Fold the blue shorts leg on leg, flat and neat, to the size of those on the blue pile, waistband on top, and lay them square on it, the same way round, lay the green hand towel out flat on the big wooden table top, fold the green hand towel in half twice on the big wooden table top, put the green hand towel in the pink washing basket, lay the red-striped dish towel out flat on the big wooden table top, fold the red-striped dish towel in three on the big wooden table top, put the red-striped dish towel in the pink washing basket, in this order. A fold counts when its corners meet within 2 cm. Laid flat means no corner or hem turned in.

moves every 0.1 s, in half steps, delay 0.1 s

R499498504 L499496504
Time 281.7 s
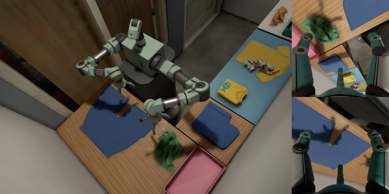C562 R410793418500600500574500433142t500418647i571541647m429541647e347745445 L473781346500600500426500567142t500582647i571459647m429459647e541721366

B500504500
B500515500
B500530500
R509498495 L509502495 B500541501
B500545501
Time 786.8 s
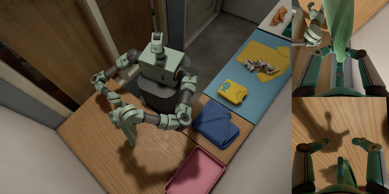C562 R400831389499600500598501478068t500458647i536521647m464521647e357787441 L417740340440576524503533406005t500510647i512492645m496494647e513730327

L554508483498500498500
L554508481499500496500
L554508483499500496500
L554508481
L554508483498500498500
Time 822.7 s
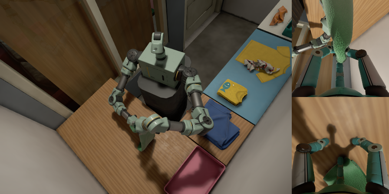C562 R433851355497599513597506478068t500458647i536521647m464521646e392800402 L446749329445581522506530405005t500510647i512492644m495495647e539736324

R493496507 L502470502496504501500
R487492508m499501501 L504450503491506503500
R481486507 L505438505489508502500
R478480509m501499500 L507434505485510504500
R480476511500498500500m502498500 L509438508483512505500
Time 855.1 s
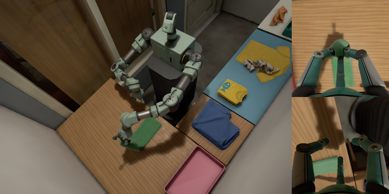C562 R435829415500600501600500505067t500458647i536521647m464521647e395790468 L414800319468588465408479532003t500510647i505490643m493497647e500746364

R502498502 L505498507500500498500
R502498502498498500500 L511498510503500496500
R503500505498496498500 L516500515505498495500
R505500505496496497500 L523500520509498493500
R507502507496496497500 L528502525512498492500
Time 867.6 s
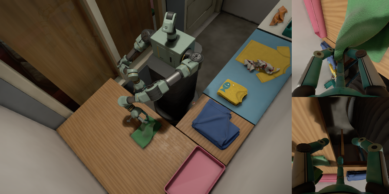C562 R440836432518596481596487524067t500458647i536521647m464521647e398814496 L450823361562562452430571500003t500510647i505490643m493496647e474750385

L499490496501502506500
L495486495501502508500
L491484492500504510500
L489484492500504512500
L489484492500504514500
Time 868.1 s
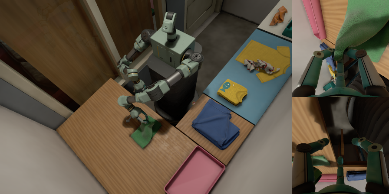C562 R440836432518596481596487524067t500458647i536521647m464521647e398814496 L448821360558565451426567502003t500510647i505490643m493496647e476748384

L489484490500504514500
L489484490500504514500
L490484488500504512500
L488482490502504512500
L488484490502504512500
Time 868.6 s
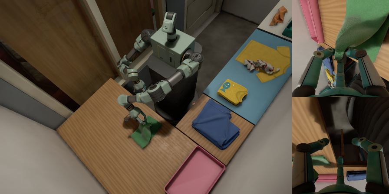C562 R440836432518596481596487524067t500458647i536521647m464521647e398814496 L445818357550571450420560504003t500510647i505490643m493496647e479745381

L488484490500504514500
L488486488500504514500
L488484488500504514500
L488484488502504514500
L488484488500504514500
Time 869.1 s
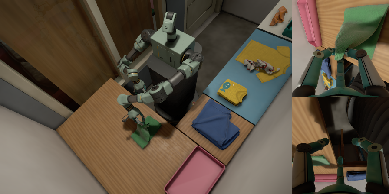C562 R440836432518596481596487524067t500458647i536521647m464521647e398814496 L441815355541575449414551507003t500510647i505490643m493497647e482742378

L488486488500504514500
L486486487500504514500
L486486486502504514500
L484484485504504513500
L483484483504504513500
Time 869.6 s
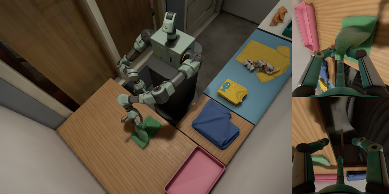C562 R440836432518596481596487524067t500458647i536521647m464521647e398814496 L438813352531580448410542510003t500510647i505490643m493497647e486741375

L481484481504504513500
L479484480502504514500
L479486480502504514500
L481486483502504514500
L483486483504504515500
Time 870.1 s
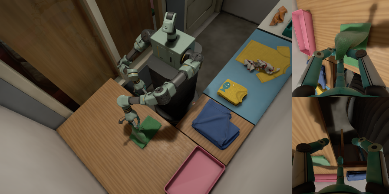C562 R440836432518596481596487524067t500458647i536521647m464521647e398814496 L432810347522583449406533514003t500510647i505490643m493497647e488741373

L487488484504502513500
L490490488504502515500
L493492493502504512500
L498494498503502509500
L504498503504500501500
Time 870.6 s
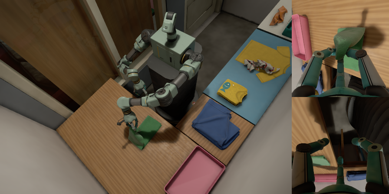C562 R440836432518596481596487524067t500458647i536521647m464521647e398814496 L429808344512586451404523517003t500510647i505490643m493497647e491741371

L511504510503498494500
L515510517504498490500
L519514521504498490500
L522516524504498490500
L526518525504498490500
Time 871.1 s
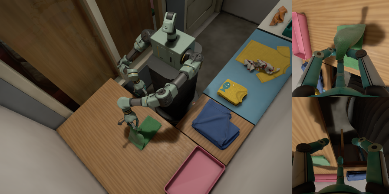C562 R440836432518596481596487524067t500458647i536521647m464521647e398814496 L431811347517587454405527516003t500510647i505490643m493497647e490742371

L528520527504496490500e496520499
L528522527504496490500e496520499
L526524527504496490500
L524522524506498491500
L522522524506496489500
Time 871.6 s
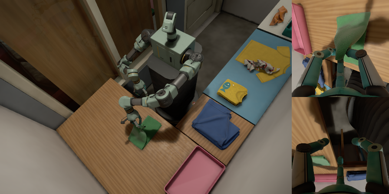C562 R440836432518597481596487524067t500458647i536521647m464521647e398814496 L437816352524587456407533515003t500510647i505490643m493497647e490744371

L521520520506496489500
L520520515506496489500
L520520514506496489500
L520522512508496489500
L523524510508498489500
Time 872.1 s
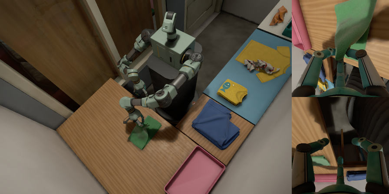C562 R440836432518596481596487524067t500458647i536521647m464521647e398814496 L441821356533586461410540514003t500510647i505490643m493497647e488747372

L523524508508498489500
L523522508506496489500
L519518505506496491500
L515514505503498492500
L512510502503498494500
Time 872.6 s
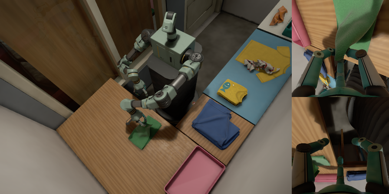C562 R440836432518596481596487524067t500458647i536521647m464521647e398814496 L445826358540585466413547514003t500510647i505490643m493497647e487750372

hold
hold
hold
hold
hold
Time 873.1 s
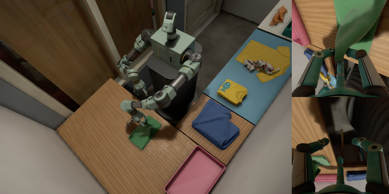C562 R440836432518596481596487524067t500458647i536521647m464521647e398814496 L446827358542585468414548514003t500510647i505490643m493497647e487751373

hold
hold
hold
L506498503
L508498503
L513500506498500498500
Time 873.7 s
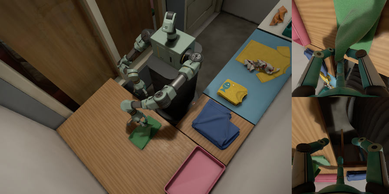C562 R440836432518596481596487524067t500458647i536521647m464521647e398814496 L446827358542585468414548514003t500510647i505490643m493497647e487751372

L515500507
L519500509496500497500
L521500508496500497500
L523500508497500495500
L523502506497500495500
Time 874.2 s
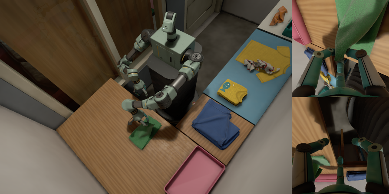C562 R440836432518596481596487524067t500458647i536521647m464521647e398814496 L450828359544583466415550513003t500510647i505490643m493497647e488751371

L521502506497500495500
L520502503497500495500
L520500501
L521500497497500495500
L523500496
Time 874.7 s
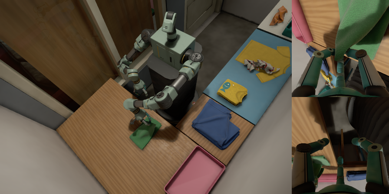C562 R440836432518596481596487524067t500458647i536521647m464521647e398814496 L454829360546581464416553512003t500510647i505490643m493497647e490750370

L523502494497500495500
L526502492
L524502490497500495500
L524502490497500495500
L521504493497500495500
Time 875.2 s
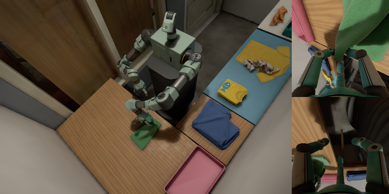C562 R440836432518596481596487524067t500458647i536521647m464521647e398814496 L459830358549579462418556511003t500510647i505490643m493497647e492750369

L517504497496500497500
L512506500496500497500
L510508502
L508512503
L505514505
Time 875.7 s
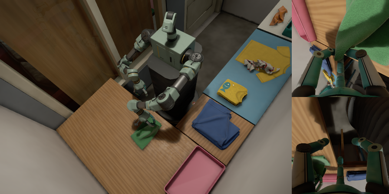C562 R440836432518596481596487524067t500458647i536521647m464521647e398814496 L461831357550577460419558509003t500510647i505490643m493497647e492751369

L505514505
L503512505
L504510503
hold
hold
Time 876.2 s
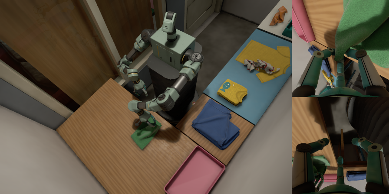C562 R440836432518597481596487524067t500458647i536521647m464521647e398814496 L462835358550577460419558510003t500510647i505490643m493497647e492754369

hold
L502494502
L499490504498500498500
L497484506497498495500
L495480507495498493500
L494478509493498493500
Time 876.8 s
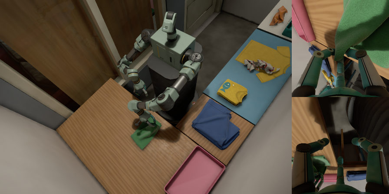C562 R440836432518597481596487524067t500458647i536521647m464521647e398814496 L461833358552576460420559508003t500510647i505490643m493497647e490753370

L492478511493500491500
L492482511493500491500
L490486512493500491500
L489492516491500490500
L488496520491500490500
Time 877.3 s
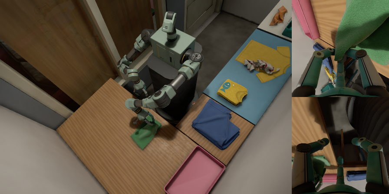C562 R440836432518597481596487524067t500458647i536521647m464521647e398814496 L459830360557570457424565505003t500510647i505490643m493497647e484751375

L488498524491500490500
L487498526491500490500
L487498528493500491500
L489498529493500491500
L491498527493500491500
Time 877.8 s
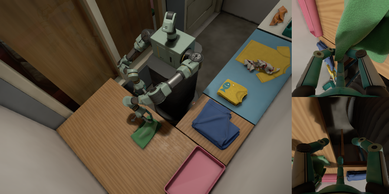C562 R440836432518596481596487524067t500458647i536521647m464521647e398814496 L456830365562563453429570501003t500510647i505490643m493497647e476753383

L492498523491500490500
L495498515491500490500
L499498508493500491500
L507498497493500491500
L510498488493500491500
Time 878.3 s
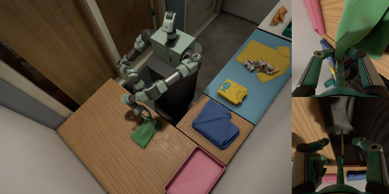C562 R440836433518596481596487524067t500458647i536521647m464521647e398814496 L454830369566556449434575497003t500510647i505490643m493497647e471755389

L516496478491500490500
L516496474491500490500
L519496473493500491500e502516498
L518498475495500493500
L518500475
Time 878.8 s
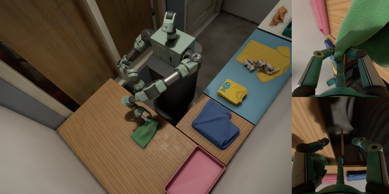C562 R440836433518596481596487524067t500458647i536521647m464521647e398813496 L457829364570548447440580493003t500510647i505490643m493497647e471757390

L518502475
L518504479
L517504481
L514504486
L512502490
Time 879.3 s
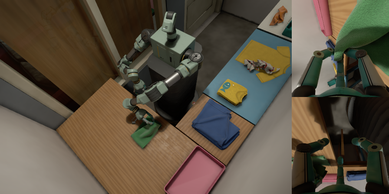C562 R440836432518596481596487524067t500458647i536521647m464521647e398814496 L460830359570547446440580492003t500510647i505490643m493497647e474757387

L507500495
hold
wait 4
L504498501
L506500503
L507504505
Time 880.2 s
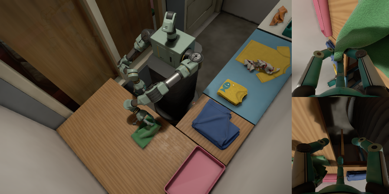C562 R440836432518596481596487524067t500458647i536521647m464521647e398814496 L461831358570547446440580492003t500510647i505490643m493497647e474757386

L509506508
L509508510500502500500
L508510512
L508510512
L506510511502500502500
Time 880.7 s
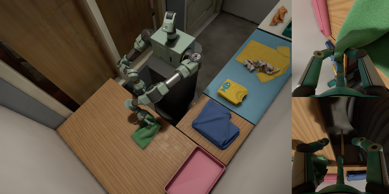C562 R440836432518596481596487524067t500458647i536521647m464521647e398814496 L462833360570547446440580493003t500510647i505490643m493497647e474759386

L504508513
L502508514504500503500
L501508516504500503500
L499508516
L499508516503500505500
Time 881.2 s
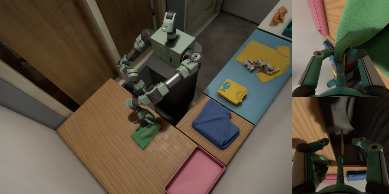C562 R440836432518596481596487524067t500458647i536521647m464521647e398814496 L462836363569549447439579495003t500510647i505490643m493497647e474760386

L499506516503500505500
L500506514503500507500
L502506514503500505500
L500506514505500507500
L500506514505500505500
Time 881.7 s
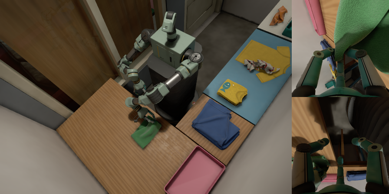C562 R440836432518596481596487524067t500458647i536521647m464521647e398814496 L461838366567553448436577497003t500510647i505490643m493497647e475761385

L498504514505500505500
L498504512503500505500
L498502510
L501500506501498504500
hold
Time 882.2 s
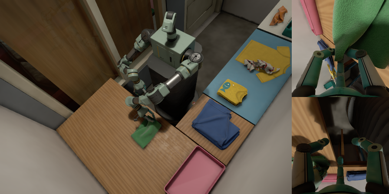C562 R440836432518596481596487524067t500458647i536521647m464521647e398814496 L460839368565557449434575499003t500510647i505490643m493497647e475761385

L504498503
L504498501500500500500
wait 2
L500492500502500500500
L498486498504500503500
L495478495503500505500
